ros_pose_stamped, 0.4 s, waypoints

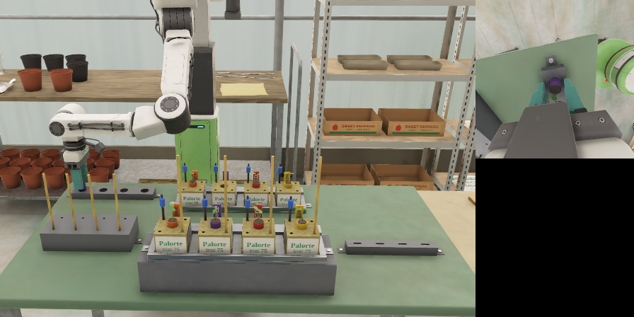R 586 -301 50, 0 0 -100, -100 0 0, 38. Base. Camera 1903 263 738, -91 -3 -41, -4 100 0
pose: {position: {x: 0.5860, y: -0.3009, z: 0.0505}, orientation: {x: -0.707, y: 0.707, z: 0.000, w: 0.002}}
gripper: {position: 0.0378}
base: {forward: 0.0000, left: 0.0000, turn_left: 0.000}

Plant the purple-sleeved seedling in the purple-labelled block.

pose: {position: {x: 0.5853, y: -0.3009, z: 0.0505}, orientation: {x: -0.707, y: 0.707, z: -0.001, w: 0.002}}
gripper: {position: 0.0213}
base: {forward: 0.0000, left: -0.0002, turn_left: 0.000}
